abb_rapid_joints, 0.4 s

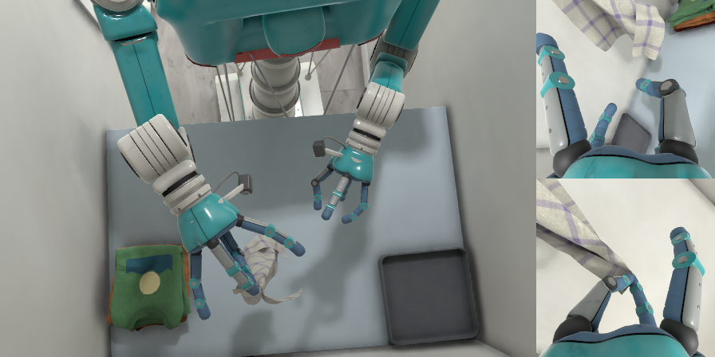R joints 53 5 4 124 20 -93 14, 538 -132 1347, 88 44 -18, 24 -7 97, 0, tips 0 6 120, 76 0 121, 0 9 127, -75 0 122. L joints 13 -2 -27 129 2 -70 82, 455 29 1105, 80 -50 -34, -57 -80 -17, 42, tips 0 28 123, 95 0 110, 0 -28 123, -96 0 109. Torso joints 554. Base. Camera 482 -100 1932, -13 2 -99, 16 99 0
T_ROB_R: MoveAbsJ [52.8,4.9,3.7,123.9,19.9,-93.1,14.3], vmax, fine, tool0;
T_ROB_R: g_MoveTo 0.0;
T_ROB_R: Set_thumb [0.0,5.8,119.9];
T_ROB_R: Set_index [76.0,0.0,121.4];
T_ROB_R: Set_middle [0.0,9.2,126.7];
T_ROB_R: Set_ring [-75.5,0.0,121.6];
T_ROB_L: MoveAbsJ [13.2,-2.1,-27.3,129.0,2.4,-70.4,82.4], vmax, fine, tool0;
T_ROB_L: g_MoveTo 42.1;
T_ROB_L: Set_thumb [0.0,27.5,123.3];
T_ROB_L: Set_index [95.0,0.0,109.7];
T_ROB_L: Set_middle [0.0,-28.0,123.1];
T_ROB_L: Set_ring [-96.0,0.0,108.8];
Set_torso [553.8];
Set_base [0.0,0.0,0.0];

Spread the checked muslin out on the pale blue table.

T_ROB_R: MoveAbsJ [52.3,5.9,7.7,123.0,30.1,-92.8,10.4], vmax, fine, tool0;
T_ROB_R: Set_thumb [0.0,32.7,91.7];
T_ROB_R: Set_index [75.8,0.0,121.5];
T_ROB_R: Set_middle [0.0,-38.7,70.2];
T_ROB_R: Set_ring [-76.3,0.0,121.1];
T_ROB_L: MoveAbsJ [12.8,-1.4,-26.2,130.2,5.9,-70.8,82.4], vmax, fine, tool0;
T_ROB_L: g_MoveTo 41.8;
T_ROB_L: Set_thumb [0.0,28.2,123.4];
T_ROB_L: Set_index [96.9,0.0,108.0];
T_ROB_L: Set_middle [0.0,-27.9,123.1];
T_ROB_L: Set_ring [-96.3,0.0,108.6];
